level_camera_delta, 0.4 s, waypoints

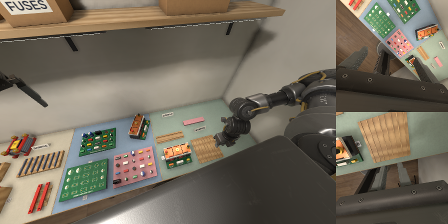R 297 622 249, 0 100 0, 97 0 25, 27. L -400 236 173, 0 100 0, 64 0 77, 110. Base. Head -20 52. Camera 795, 0 79 62, 100 0 0

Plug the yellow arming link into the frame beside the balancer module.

done
